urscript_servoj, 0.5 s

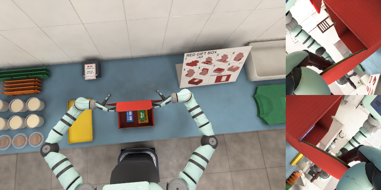R joints 75 61 -60 71 -39 82 -18, 610 -142 961, 53 83 -21, -84 54 0, 81, tips 12 -11 103, 18 85 105, 3 90 105. L joints 80 64 -72 82 -23 65 -17, 599 106 959, 58 -79 -21, 81 59 0, 81, tips 13 11 103, 18 -88 105, 3 -90 105. Torso joints 167. Base. Camera 405 -71 1990, 21 0 -98, -4 -100 0
servoj([1.3089, 1.0657, -1.0555, 1.2410, -0.6725, 1.4357, -0.3164]) # right
rq_move(0) # right
set_thumb([0.012, -0.011, 0.103]) # right
set_index([0.018, 0.085, 0.105]) # right
set_middle([0.003, 0.090, 0.105]) # right
servoj([1.4046, 1.1215, -1.2607, 1.4258, -0.4010, 1.1350, -0.2974]) # left
rq_move(0) # left
set_thumb([0.013, 0.011, 0.103]) # left
set_index([0.018, -0.088, 0.105]) # left
set_middle([0.003, -0.090, 0.105]) # left
set_torso([0.167])
set_base([0.000, 0.000, 0.0000])

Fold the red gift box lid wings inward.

servoj([1.1657, 1.2125, -0.9712, 1.6227, -0.5049, 0.7790, 0.0052]) # right
set_thumb([0.013, -0.011, 0.103]) # right
set_index([0.018, 0.090, 0.104]) # right
servoj([1.3106, 1.2375, -1.1956, 1.7666, -0.2002, 0.4823, -0.0719]) # left
set_thumb([0.013, 0.010, 0.102]) # left
set_index([0.018, -0.090, 0.104]) # left
set_base([0.000, 0.000, 0.0001])
